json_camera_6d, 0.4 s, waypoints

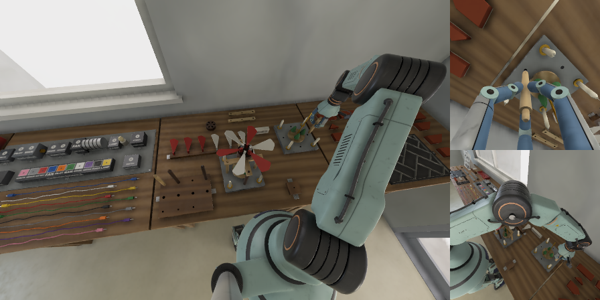R 499 -146 818, 0 50 86, -95 27 -16, 10, tips 0 -12 146, 12 7 146, -11 7 146. Base. Camera 754, 0 -51 -86
{"arm": {"position": [0.499, -0.146, 0.818], "rotation": [0.317, 0.820, -0.477, -0.949, 0.273, -0.160], "gripper": 0.010, "thumb": [0.000, -0.012, 0.146], "index": [0.012, 0.007, 0.146], "middle": [-0.011, 0.007, 0.146]}, "base": [0.000, 0.000, 0.000]}

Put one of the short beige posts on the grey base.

{"arm": {"position": [0.499, -0.136, 0.836], "rotation": [0.317, 0.816, -0.484, -0.949, 0.272, -0.163], "gripper": 0.000, "thumb": [0.000, 0.005, 0.136], "index": [-0.010, -0.003, 0.131], "middle": [0.012, -0.006, 0.129]}, "base": [0.000, 0.000, 0.000]}
